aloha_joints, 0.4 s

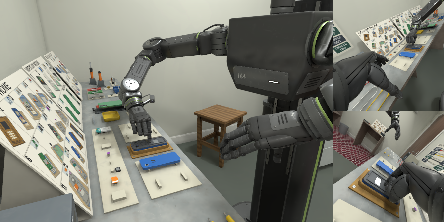R joints 80 64 -106 107 141 -34 -77, 436 -150 27, -1 34 -94, 19 92 33, 0, tips 18 37 67, 15 41 105, 5 37 63, -8 34 56, -19 32 50. L joints 116 88 -126 131 111 -33 -7, 387 200 136, -9 -41 -91, -76 62 -21, 81, tips 13 10 103, 18 -89 104, 3 -90 105, -11 -90 102, -24 -88 86. Torso joints 659. Base. Camera 704 434 353, -47 -81 -34, -86 51 -3
[2.020, 1.538, -2.192, 2.287, 1.941, -0.580, -0.121, 1.00, 0.013, 0.010, 0.103, 0.018, -0.089, 0.104, 0.003, -0.090, 0.105, -0.011, -0.090, 0.102, -0.024, -0.088, 0.086, 1.394, 1.113, -1.857, 1.859, 2.466, -0.591, -1.338, 0.00, 0.018, 0.037, 0.067, 0.015, 0.041, 0.105, 0.005, 0.037, 0.063, -0.008, 0.034, 0.056, -0.019, 0.032, 0.050, 0.659, 0.000, 0.000, 0.000]

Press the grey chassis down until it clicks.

[2.022, 1.542, -2.191, 2.291, 1.939, -0.584, -0.119, 1.00, 0.013, 0.010, 0.103, 0.018, -0.089, 0.104, 0.003, -0.090, 0.105, -0.011, -0.090, 0.102, -0.024, -0.088, 0.086, 1.451, 1.138, -1.860, 1.905, 2.423, -0.607, -1.257, 0.00, 0.018, 0.037, 0.067, 0.014, 0.040, 0.105, 0.005, 0.037, 0.063, -0.009, 0.033, 0.056, -0.019, 0.033, 0.051, 0.659, 0.000, 0.000, 0.000]
